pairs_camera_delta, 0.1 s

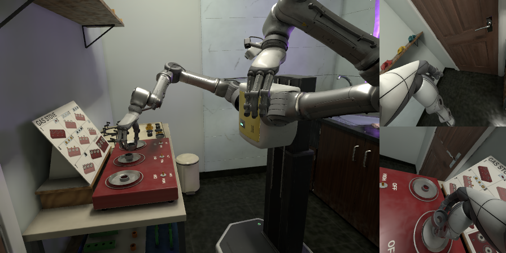R -270 82 1070, 5 96 29, -56 27 -78, 43, tips 14 20 134, 26 79 136, 7 80 136, -11 46 60. L 176 -51 599, 4 96 29, 53 -26 81, 104, tips 9 10 133, 25 -112 135, 6 -113 135, -11 -113 131. Base. Camera 535, -4 -96 -28

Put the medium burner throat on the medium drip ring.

R: position x=+0 y=+15 z=-55 rotation rx=-0.4 ry=-0.8 rz=+0.1 grip=-15 thumb thumb_x=+1 thumb_y=+15 thumb_z=-3 index index_x=-1 index_y=-7 index_z=-1 middle middle_x=+0 middle_y=-8 middle_z=-2 ring ring_x=+0 ring_y=+0 ring_z=+0 | L: position x=+0 y=+0 z=+0 | base forward=+0 left=+0 turn_left=+0.0
